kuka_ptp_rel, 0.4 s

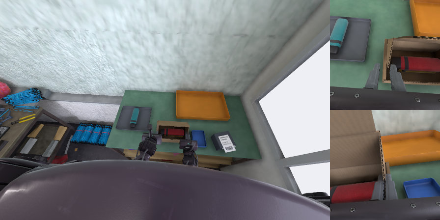R joints -12 15 -49 75 46 4 27, 431 -118 110, 94 2 -33, 1 -100 -2, 2. L joints -10 29 -56 106 45 -45 22, 390 106 164, 67 1 -74, 2 -100 0, 20. Torso joints 937. Base. Head 6 57. Camera 122 7 875, 54 6 -84, 11 -99 0

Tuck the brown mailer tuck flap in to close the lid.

R: PTP_REL {A1 0.03, A2 0.04, A3 0.05, A4 -0.03, A5 -0.09, A6 -0.01, A7 0.08}
R: GRIP(0.0)
L: PTP_REL {A1 -2.27, A2 15.98, A3 5.60, A4 8.94, A5 -16.31, A6 2.48, A7 3.70}
L: GRIP(55.3)
